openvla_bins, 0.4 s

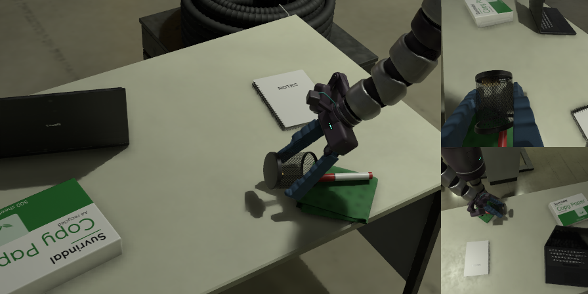R 132 32 1555, -70 53 48, -21 -79 58, 85. Camera 1127, 2 -74 -67

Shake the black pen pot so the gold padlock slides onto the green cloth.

127 131 126 125 129 127 166
